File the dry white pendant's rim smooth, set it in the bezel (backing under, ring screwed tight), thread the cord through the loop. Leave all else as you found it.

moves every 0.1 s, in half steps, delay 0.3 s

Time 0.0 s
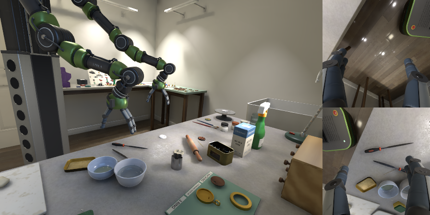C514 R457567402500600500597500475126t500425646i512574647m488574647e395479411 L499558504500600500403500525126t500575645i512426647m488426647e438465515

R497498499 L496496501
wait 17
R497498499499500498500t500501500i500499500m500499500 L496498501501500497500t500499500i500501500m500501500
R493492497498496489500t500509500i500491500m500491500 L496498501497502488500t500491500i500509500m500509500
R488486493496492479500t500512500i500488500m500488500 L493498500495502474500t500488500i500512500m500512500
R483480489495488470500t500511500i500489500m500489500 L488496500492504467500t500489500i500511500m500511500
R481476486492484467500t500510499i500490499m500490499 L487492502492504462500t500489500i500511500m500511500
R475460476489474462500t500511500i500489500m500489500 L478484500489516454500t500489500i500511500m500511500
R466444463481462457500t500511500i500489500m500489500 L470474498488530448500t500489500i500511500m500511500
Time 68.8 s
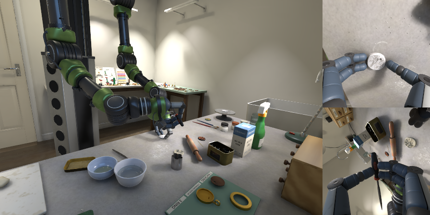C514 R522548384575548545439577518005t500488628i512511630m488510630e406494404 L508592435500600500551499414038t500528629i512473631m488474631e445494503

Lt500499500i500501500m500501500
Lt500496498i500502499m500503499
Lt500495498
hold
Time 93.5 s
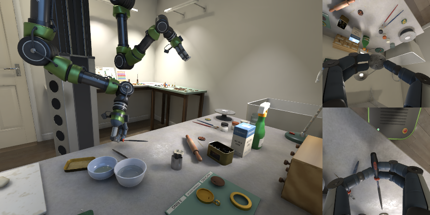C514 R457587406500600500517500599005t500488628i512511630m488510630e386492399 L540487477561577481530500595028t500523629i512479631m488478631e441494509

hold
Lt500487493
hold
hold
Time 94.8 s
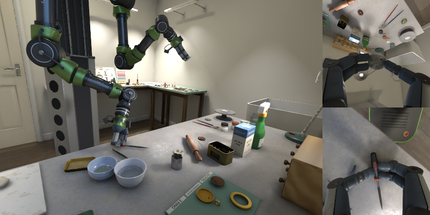C514 R457592406494600501517500599005t500488628i512511630m488510630e392493401 L540487477561577481530500595028t500523629i512479631m488478631e441494509

Rt500501500i500499500m500499500
Rt500499500i500501500m500501500
Rt500497500i500503500m500503500
Rt500496500i500504500m500504500
Rt500493500i500508500m500509500
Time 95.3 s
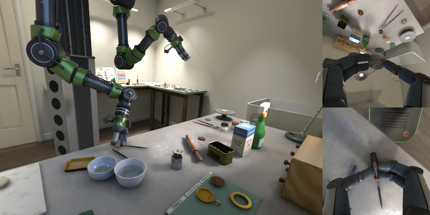C514 R457592406494600501517500599007t500487629i512511630m488511630e392493401 L540487477561577481530500595028t500523629i512479631m488478631e441494509

Rm500507500
hold
Rt500499501i500502501
hold
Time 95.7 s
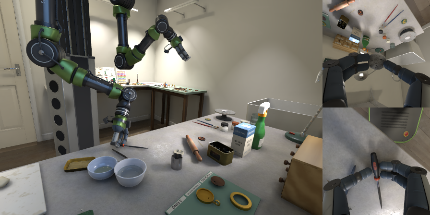C514 R457592406494600501517500599018t500481629i512516630m488517630e392493401 L540487477561577481530500595028t500523629i512479631m488478631e441494509

R499484498
R501460497
R504424492501500497500t500491500i500509500m500509500
R507392488499502491500t500488500i500512500m500512500
R513370480497504485500
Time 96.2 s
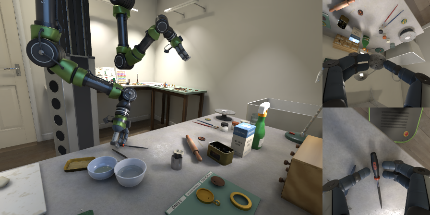C514 R457591406494600501517500599024t500479629i512520631m488520630e392493401 L540487477561577481530500595028t500523629i512479631m488478631e441494509

R520362472496506483500
R530364459495506482500
R541372446495506482500
R549378437495504482500
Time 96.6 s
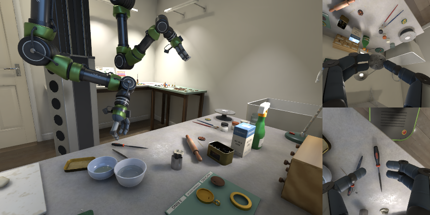C514 R459577405498600501518500598043t500469630i512530631m488529630e385492400 L540487477561577481530500595028t500523629i512479631m488478631e440494509

R556380432494506480500
R556382429492506481500
R555382430492506481500
R555382430493504483500
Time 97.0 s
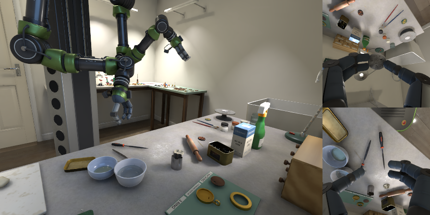C514 R465556397508600499521500598047t500467630i512532631m488531630e380491401 L539487477561577481530500595028t500523629i512479631m488478631e441494509

R555384430495504482500
R556384429494506480500
R555384430494506480500
R556382432494506480500
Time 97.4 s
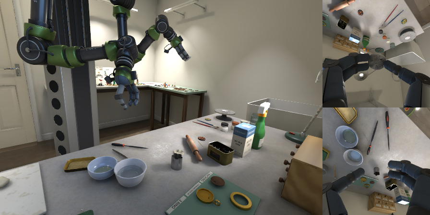C514 R474537386518598495523500597047t500467630i512532631m488531630e383492405 L540487477561577481530500595028t500523629i512479631m488478631e441494509

R556382432495506482500
R556382432495506482500
R555384430495506482500
R555384430492504481500
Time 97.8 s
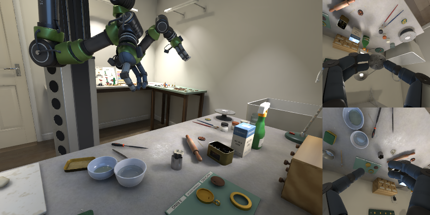C514 R484519374528596492526500596047t500467630i512532631m488531630e392493407 L540487477561577481530500595028t500523629i512479631m488478631e441494509

R555384430492504481500
R545402444495504484500
R527436465
R511470483498502494500
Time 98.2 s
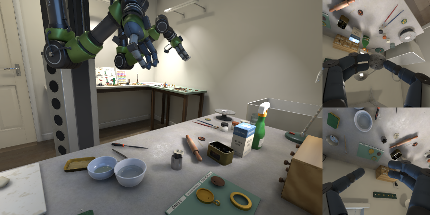C514 R494500363537592489529500596047t500467630i512532631m488531630e407494404 L540487477561577481530500595028t500523629i512479631m488478631e440494509

hold
hold
Lt500487492m500509497
B500500499
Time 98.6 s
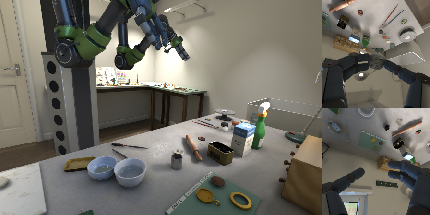C514 R500487356543589486531500595047t500467630i512532631m488531630e418493401 L540487477561577481530500595028t500523629i512479631m488478631e440494509

B502501493
B505502481
B509504467
B512506453
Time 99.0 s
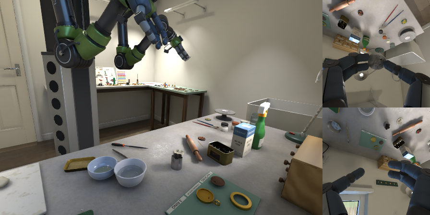C514 R500487355544589486531500595047t500467630i512532631m488531630e418493401 L539487477561577481530500595028t500523628i512479631m488478632e440494509

B516507442
B518507433
Lt500488494m500511495 B520508427
B521508422
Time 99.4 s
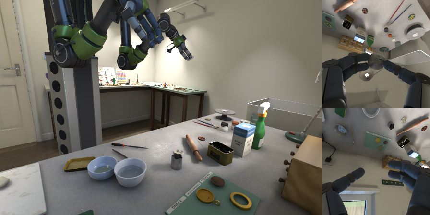C514 R493487348542589482539500592047t500467630i512532631m488531630e416493400 L543487466559577475538500592028t500522628i512479631m488477632e448494506

B521509420
B521508422
B519508427
B518507434
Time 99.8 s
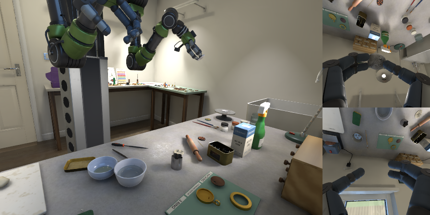C514 R477487332538589474557500582047t500467630i512532631m488531630e411493399 L550487437553577464556500583028t500522628i512479631m488477632e464494496

B515506443
B512505454
B508504467
R498498504 B505503481
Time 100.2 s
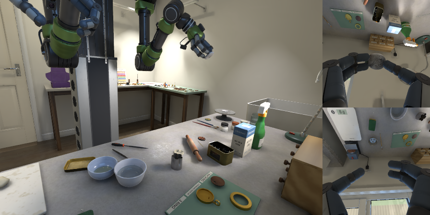C514 R456487320531589467573500568047t500467630i512532631m488531630e406493399 L549487407544577454572500569028t500522628i512479631m488477632e478494482

hold
hold
hold
hold
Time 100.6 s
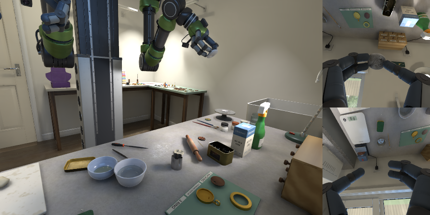C514 R445487315528589464580500561047t500467630i512532631m488531630e403493399 L547487392539577449579500561028t500522628i512479631m488477632e483494475

hold
hold
R499504503 L499504503
R499512503e500514500 L498512504e500514500
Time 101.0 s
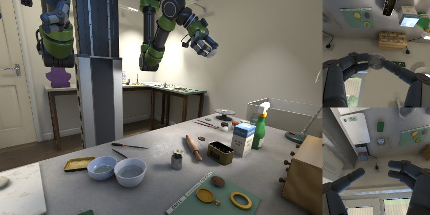C514 R445487315528589464580500560047t500467630i512532631m488531630e404493399 L547487393539577449579500561028t500522628i512479631m488477632e484494475

R498524504e502528499 L498526504e502528499
R498538504e502542496 L498538501e502544496
R498550501e502552499 L500550500e501552497
R500562500e498556504 L500562500e499556503
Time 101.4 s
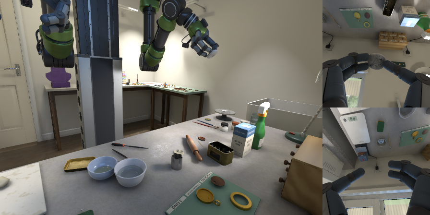C514 R445488315528589464580500560047t500467630i512532631m488531630e403493399 L547488392539577449579500561028t500522628i512479631m488477632e483494475

R500568500e494558506 L499568503e497556507
R499564503e496556505 L498564504e499556506
R498558504e498556501 L498558504e499556503
R498556504e500556500 L497556502e500556500
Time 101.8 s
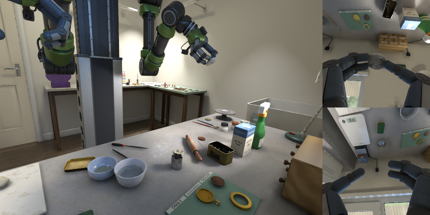C514 R445496315528589464580500560047t500467630i512532631m488531630e403501399 L547496392539577449579500561028t500522628i512479631m488477632e484502475

R498552501e502556499 L498552501e501556497
R498554501e502556499 L498554501e501556497
R498556501e502556499 L501556502t500489495i500511494m500511494e501556497
R499554503e502556499 L499554503e501556497
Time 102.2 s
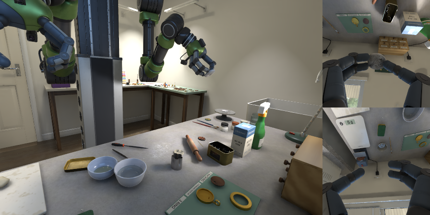C514 R445506315528589464580500561047t500467630i512532631m488531630e403510400 L547506393539577449579500561028t500522628i512479631m488477632e483511476

R499554503e500556500 L499556503e502556499
R499552503e502556499 L499552503e501556497
R498554501e502556499 L498552501e501556497
R498554501e502556499 L498552501e501556497
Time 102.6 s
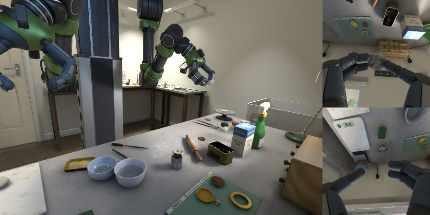C514 R445515315528589464580500561047t500467630i512532631m488531630e403519400 L547515392539577449579500561028t500523628i512479631m488478631e483520476

R498556501e500556500 L498556501e500556500
R499554503e502556499 L498554501e502556499
R499556503e502556499 L499556503e500556500
R499554503e502556499 L499554503e502556499
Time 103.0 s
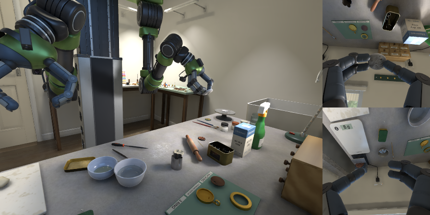C514 R445524315528589464580500560047t500467630i512532631m488531630e403528400 L547524392539577449579500561028t500523629i512479631m488478631e483529476

R498552501e502556499 L499554503e501556497
R498550501e502556496 L498550501e502556496
R498542501e506554491 L498544501e503556491
R499532503e506544491 L498532501e503544491
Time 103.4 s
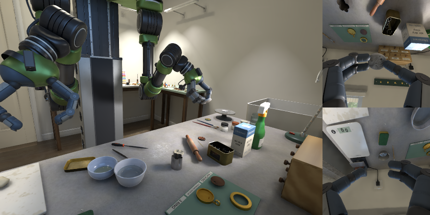C514 R445533315528589464580500560047t500467630i512532631m488531630e403537400 L547533392539577449579500561028t500523629i512479631m488478631e483538476

hold
hold
R498502501 L499502503
hold
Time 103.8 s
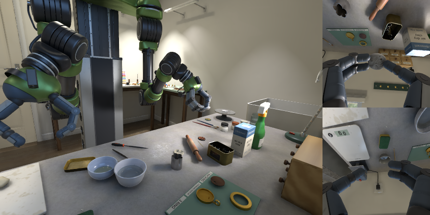C514 R445540315528589464580500560047t500467630i512532631m488531630e403546399 L547540392539577449579500561028t500523629i512479631m488478631e484547475

hold
hold
R525508510501492504500 L520524516510500508500
R554514520502482506500 L541548530520500516500
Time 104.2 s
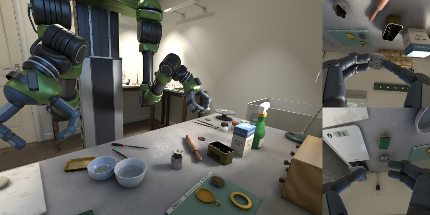C514 R445541315528589464580500560047t500467630i512532631m488531630e404547399 L547541393539577449579500561028t500523629i512479631m488478631e484548475

R591524533502472511500 L564576546530500523500
R616530541504464514500 L573588553535500527500
R631536546505460516500 L556570545528500520500
R637536549505456516500 L532540527
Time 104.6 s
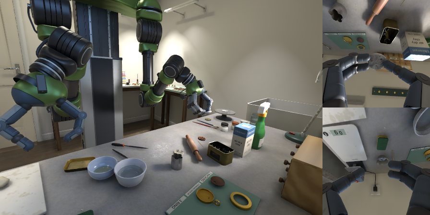C514 R450543317528590465576501565047t500467630i512532631m488531630e404547399 L550546395535581454579500561028t500523629i512479631m488478631e484548474

R637538549505456516500
R636536550505456516500 L501502504501500502500t500487493i500509496m500510496
R636538550505456516500
R637536549505456516500 L498498501
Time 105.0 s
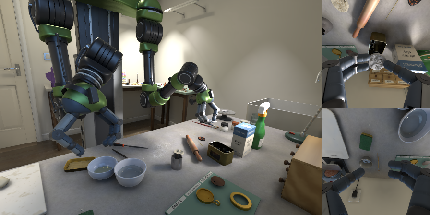C514 R471548324526593474560505580047t500467630i512532631m488531630e410546398 L559556401526590466579500561028t500523629i512479631m488478631e487548472

R637536549505456516500
R637536549505456516500
R636536550505456516500
R636536550505456516500
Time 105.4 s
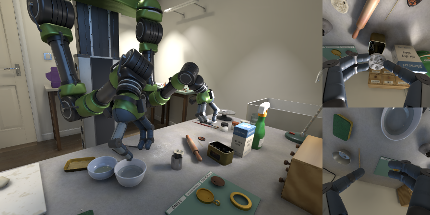C514 R493555332522596483538508592047t500467630i512532631m488531630e420544396 L559557402526591466579500561028t500523628i512479631m488478631e487548471

R637536549504456514500
R636536547504456514500
R636538547504456514500
R633542546505456516500
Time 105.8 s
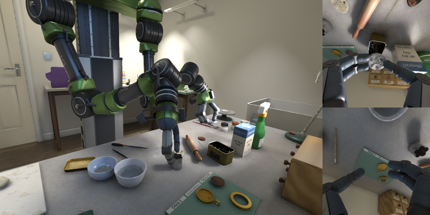C514 R515561340516598490514507599047t500467630i512532631m488531630e432539394 L559556402526591466579500561028t500523628i512479631m488478631e487548471

R625556545505456516500
R612574539505456516500
R586582529504460514500
R560580523504466509500
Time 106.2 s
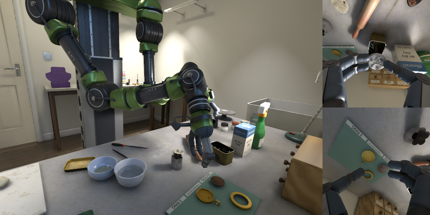C514 R537568347508600496489505599047t500467630i512532631m488531630e447530393 L559556402526591466579500561028t500523628i512479631m488478631e487548471

R532556512
R513530506501490502500
hold
hold
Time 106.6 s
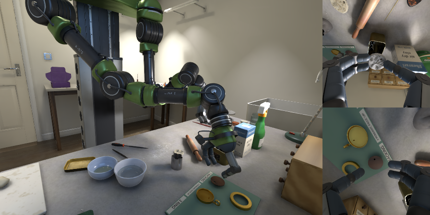C514 R551580352500600500468500595047t500467630i512532631m488531630e461519392 L559557402525591466579500561028t500523628i512479631m488478631e487548471

R497500499
hold
hold
hold
hold
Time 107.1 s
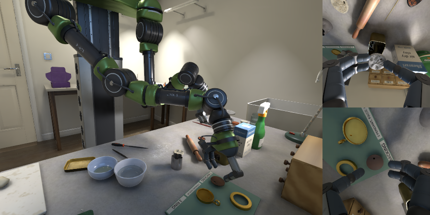C514 R552583353500600500466500594047t500467630i512532631m488531630e463516392 L559556402525591466579500561028t500523628i512479631m488478631e487548471

hold
R494498499
hold
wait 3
R497500499500498500500
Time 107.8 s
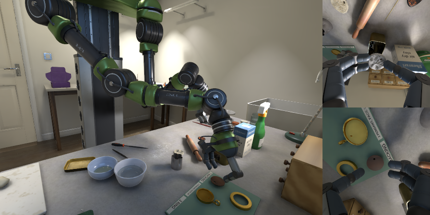C514 R552583352500600500466500594047t500467630i512532631m488531630e463516392 L559557402525591466579501561028t500523628i512479631m488478631e487548471

R497504499500496500500
R496508498500494500500
R496510498500492500500
R496512498500492500500
R496512498
R497512499499496498500
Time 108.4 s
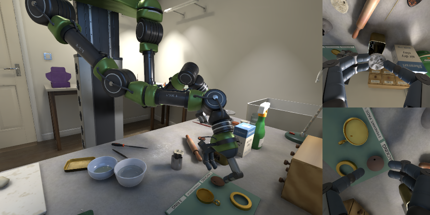C514 R552584352500600500464500593047t500467630i512532631m488531630e463516392 L559557402525591466579501561028t500523628i512479631m488478631e487548471

R497510499
R497510499
R497512499
R497512499
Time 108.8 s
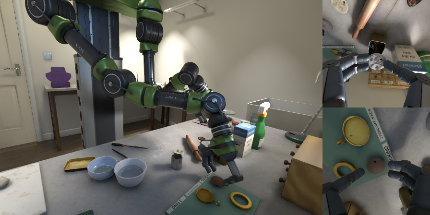C514 R552586352499600500461500592047t500467630i512532631m488531630e463517391 L559557402525591466579501561028t500523628i512479631m488478631e487548471

R498512501
R498512501
R498512501
R496512501
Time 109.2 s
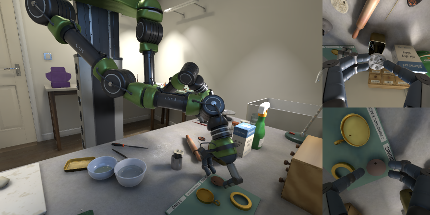C514 R552588352500600500460500592047t500467630i512532631m488531630e463517391 L559557402525591466579501561028t500523628i512479631m488478631e487548471

R497512499
R496510501
R496498501
hold
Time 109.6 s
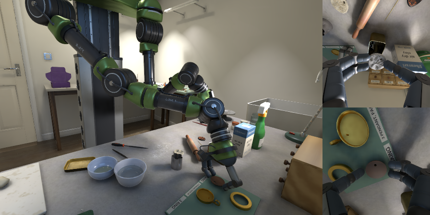C514 R552590352500600500460500592047t500467630i512532631m488531630e463516391 L559557402525591466579501561028t500523628i512479631m488478631e487548471

hold
hold
hold
hold
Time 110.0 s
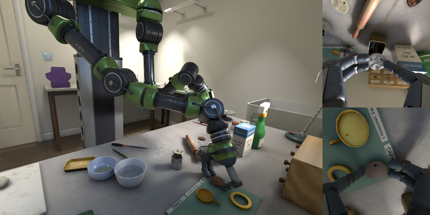C514 R552591352500600499460501592047t500467629i512532631m488531630e463516391 L559557402525591466579501561028t500523628i512479631m488478631e487548471

R496492501503500501500
R496486501t500500501
hold
R498490501
R498494501t500500499
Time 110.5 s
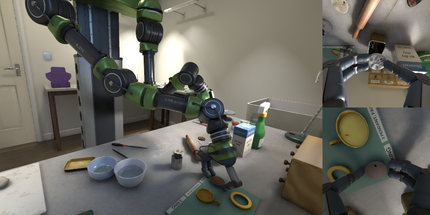C514 R552590352500600500460500592047t500467629i512532631m488531630e463516391 L559556402525591466579501561028t500523628i512479631m488478631e487548471

Rt500500499
Rt500504499i500495500m500495500
Rt500505500
Ri500495500m500495500
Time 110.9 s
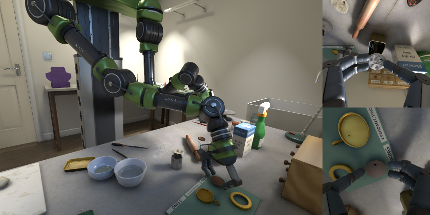C514 R552589352500600501460499592047t500467630i512532631m488531630e463516391 L559557402525591466579501561028t500523628i512479631m488478631e487548471

Rt500505500i500495500m500495500
Rt500505500i500495500m500495500
Rt500505500i500495500m500495500
Rt500505500i500495500m500495500
